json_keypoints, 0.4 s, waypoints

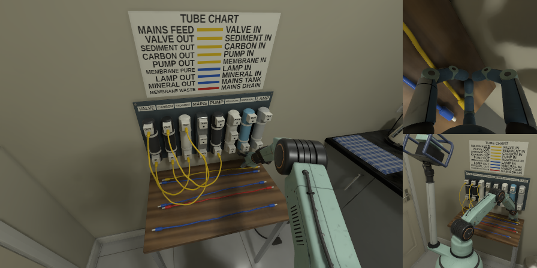R 703 -188 816, 58 3 -81, 45 -85 29, 8, tips 0 -12 132, 9 8 132, -11 4 131. Base. Head -8 36. Camera 59 198 1547, 80 -11 -59, -14 -99 0
{"arm": {"points": [632.9, -191.6, 913.7, 696.4, -176.6, 812.0, 708.7, -199.9, 820.0], "thumb": [0.0, -11.8, 131.6], "index": [8.6, 7.8, 131.8], "middle": [-11.1, 4.3, 131.2]}, "base": [0.0, 0.0, 0.000], "head": [-0.142, 0.628]}

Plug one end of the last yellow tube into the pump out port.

{"arm": {"points": [633.1, -191.5, 913.8, 698.1, -179.7, 813.2, 707.1, -196.6, 819.0], "thumb": [0.0, 1.4, 119.5], "index": [-7.5, -3.0, 112.5], "middle": [5.9, -4.1, 112.6]}, "base": [-0.4, -0.1, 0.000], "head": [-0.140, 0.629]}
